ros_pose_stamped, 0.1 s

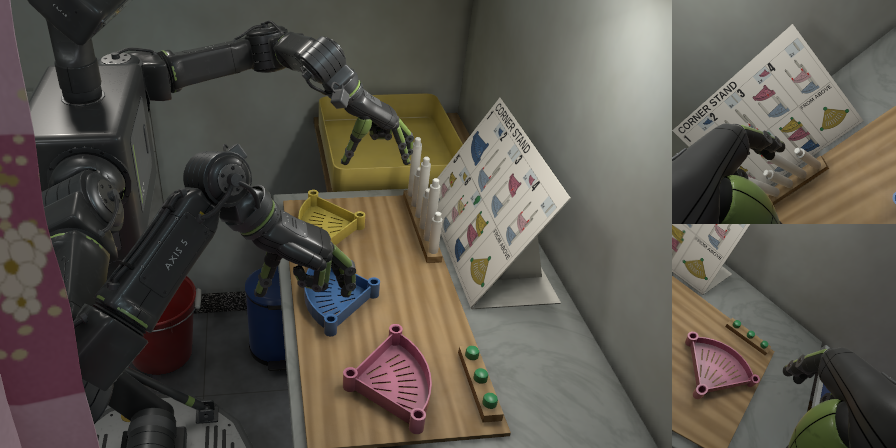R 355 -342 315, 0 0 -100, 100 0 0, 96, tips 15 -12 123, 23 106 124, 6 106 125, -10 40 67, -21 39 60. L 527 56 283, 0 0 -100, -100 0 0, 96, tips 15 12 123, 23 -106 124, 6 -106 125, -10 -40 67, -21 -39 59. Base. Camera 300 -1072 957, 11 80 -59, 99 -12 2
right_pose: {position: {x: 0.3549, y: -0.3418, z: 0.3149}, orientation: {x: -0.707, y: -0.707, z: 0.000, w: 0.001}}
right_gripper: {position: 0.0960}
right_thumb: {thumb_x: 0.0151, thumb_y: -0.0123, thumb_z: 0.1230}
right_index: {index_x: 0.0233, index_y: 0.1055, index_z: 0.1243}
right_middle: {middle_x: 0.0059, middle_y: 0.1063, middle_z: 0.1253}
right_ring: {ring_x: -0.0096, ring_y: 0.0397, ring_z: 0.0667}
right_little: {little_x: -0.0213, little_y: 0.0386, little_z: 0.0601}
left_pose: {position: {x: 0.5266, y: 0.0563, z: 0.2829}, orientation: {x: 0.707, y: -0.707, z: -0.001, w: 0.000}}
left_gripper: {position: 0.0960}
left_thumb: {thumb_x: 0.0150, thumb_y: 0.0123, thumb_z: 0.1230}
left_index: {index_x: 0.0232, index_y: -0.1055, index_z: 0.1243}
left_middle: {middle_x: 0.0059, middle_y: -0.1062, middle_z: 0.1253}
left_ring: {ring_x: -0.0097, ring_y: -0.0401, ring_z: 0.0665}
left_little: {little_x: -0.0209, little_y: -0.0393, little_z: 0.0592}
base: {forward: 0.0000, left: 0.0000, turn_left: 0.000}

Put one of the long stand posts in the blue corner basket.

right_pose: {position: {x: 0.3548, y: -0.3417, z: 0.3149}, orientation: {x: -0.707, y: -0.707, z: 0.000, w: 0.001}}
right_thumb: {thumb_x: 0.0151, thumb_y: -0.0083, thumb_z: 0.1240}
right_index: {index_x: 0.0233, index_y: 0.0995, index_z: 0.1253}
right_middle: {middle_x: 0.0059, middle_y: 0.1013, middle_z: 0.1253}
right_ring: {ring_x: -0.0097, ring_y: 0.0398, ring_z: 0.0665}
right_little: {little_x: -0.0213, little_y: 0.0386, little_z: 0.0596}
left_pose: {position: {x: 0.5324, y: 0.0588, z: 0.2819}, orientation: {x: 0.707, y: -0.707, z: -0.001, w: 0.000}}
left_thumb: {thumb_x: 0.0150, thumb_y: 0.0083, thumb_z: 0.1240}
left_index: {index_x: 0.0233, index_y: -0.0995, index_z: 0.1253}
left_middle: {middle_x: 0.0059, middle_y: -0.1011, middle_z: 0.1253}
left_ring: {ring_x: -0.0100, ring_y: -0.0402, ring_z: 0.0666}
left_little: {little_x: -0.0207, little_y: -0.0393, little_z: 0.0592}
base: {forward: 0.0000, left: -0.0001, turn_left: 0.000}
